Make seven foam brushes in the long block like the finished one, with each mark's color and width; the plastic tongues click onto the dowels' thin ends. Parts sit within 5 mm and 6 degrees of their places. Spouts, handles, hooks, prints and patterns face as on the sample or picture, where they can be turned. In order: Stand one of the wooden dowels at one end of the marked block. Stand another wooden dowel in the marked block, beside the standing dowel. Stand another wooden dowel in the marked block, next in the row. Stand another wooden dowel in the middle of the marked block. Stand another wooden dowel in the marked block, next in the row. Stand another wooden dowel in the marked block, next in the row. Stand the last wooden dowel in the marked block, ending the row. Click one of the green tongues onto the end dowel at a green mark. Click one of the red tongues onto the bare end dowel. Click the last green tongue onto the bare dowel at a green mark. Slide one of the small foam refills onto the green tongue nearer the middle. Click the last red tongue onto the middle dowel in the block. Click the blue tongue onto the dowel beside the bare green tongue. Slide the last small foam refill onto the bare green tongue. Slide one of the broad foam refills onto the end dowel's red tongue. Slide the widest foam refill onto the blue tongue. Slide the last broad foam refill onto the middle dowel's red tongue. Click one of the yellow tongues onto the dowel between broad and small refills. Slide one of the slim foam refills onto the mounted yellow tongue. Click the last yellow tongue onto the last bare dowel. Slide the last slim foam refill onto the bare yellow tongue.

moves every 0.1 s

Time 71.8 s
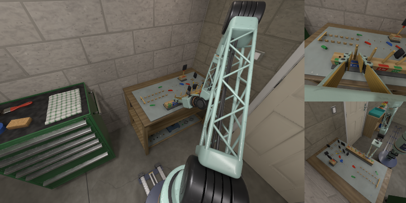C544 R557688452462558572588499547026e591522397

R505472491494499492500
R504470494491499488500
R500469495490499486500
R494470497489499485500
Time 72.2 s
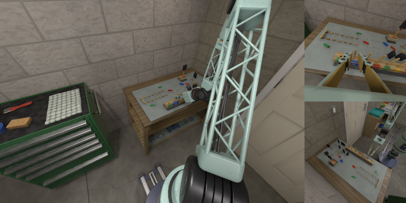C544 R558676449470569566587491549026e581500386

R485472502488498484500
R476475506487498483500
R467481510487498484500
R460486512488497485500
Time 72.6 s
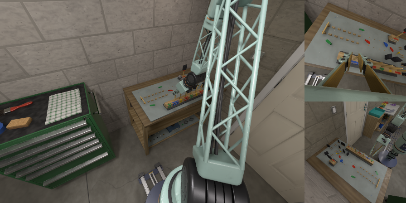C544 R549666451484584552582482554026e557482375

R456489514488497486500
R453490515488498487500
R451490517488499488500
R449490518488500488500
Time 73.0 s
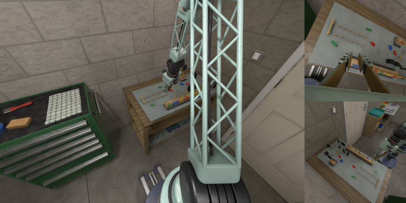C544 R530662457499593536576477561026e533478373

R448488518488501489500
R448489518488502489500
R449491517487503490500
R449492517487504492500
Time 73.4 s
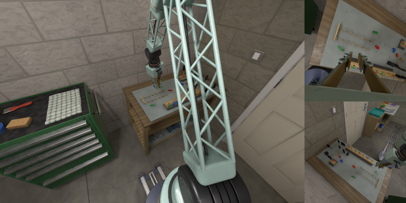C544 R508657465515597517574478563026e512484377

R452495516487506493500
R455501514486507493500
R460508512485507494500
R467514509485507495500
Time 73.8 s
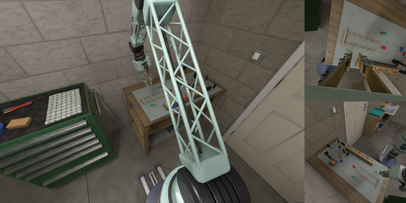C544 R488656470526596493578483560026e496502388

R474519506485508496500
R480524504485508497500
R485527502485507498500
R489529501486507498500
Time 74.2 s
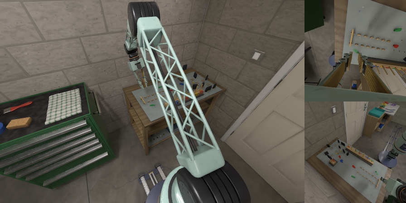C544 R477664472528591469584492554026e487527402

R491532501487506498500
R493537500488505498500
R495542500490504499500
R499546500494503500500
